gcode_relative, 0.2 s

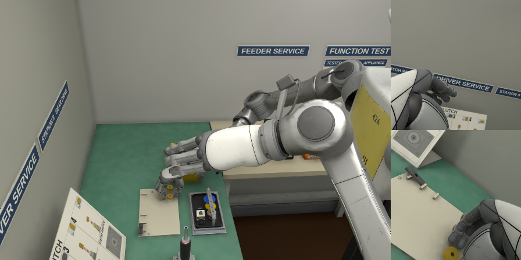R 686 -166 825, 3 0 -100, 99 14 3, 30, tips 15 27 134, 26 74 135, 7 74 135, -11 44 71. L 587 265 1394, 34 -66 -67, -90 -43 -3, 104, tips 9 10 133, 25 -112 135, 7 -113 135, -11 -113 131. Camera 600 762 1776, 0 -83 -56, -100 -2 4

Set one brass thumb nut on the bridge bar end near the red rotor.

T1 G91 G1 X0.4 Y-0.3 Z-1.9 A0.0 B0.0 C0.0 S13.4
T1 M100 (thumb) 1.2 7.2 0.0
T1 M100 (index) 0.0 -7.3 0.0
T1 M100 (middle) 0.0 -6.5 0.0
